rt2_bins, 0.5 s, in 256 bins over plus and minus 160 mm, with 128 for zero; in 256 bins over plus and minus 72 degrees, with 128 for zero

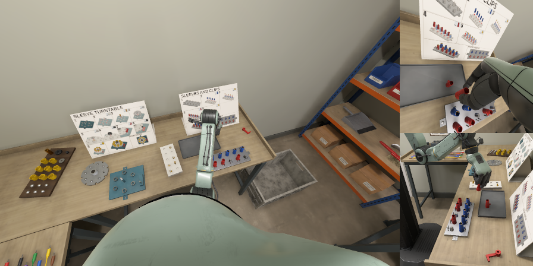R 591 -234 153, -18 13 -97, 73 -64 -22, 5, tips 19 38 148, 21 72 150, 8 54 76, -14 51 68. Base. Head -17 52. Camera 102 -22 884, 59 -18 -79, -29 -96 0

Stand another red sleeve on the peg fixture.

0 78 79 120 118 122 49 255 128 128 128 128 128 128 128 128 128 128 128 128 128 128 128 128 128
